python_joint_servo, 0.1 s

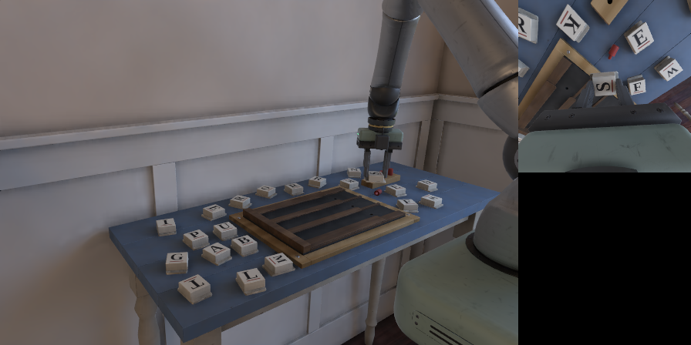R joints 1 37 -30 108 27 42 -6, 489 -203 883, 0 0 -100, -65 -76 0, 39. Torso joints 522. Base. Camera -154 639 1212, 78 -55 -31, -57 -82 1
arm.servo_j([0.017, 0.651, -0.525, 1.893, 0.479, 0.726, -0.107])
arm.gripper.move(0.039)
torso.move(0.522)
base.move(0.000, 0.000, 0.000)

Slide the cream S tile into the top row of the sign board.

arm.servo_j([-0.152, 0.707, -0.638, 1.875, 0.602, 0.761, 0.308])
arm.gripper.move(0.030)
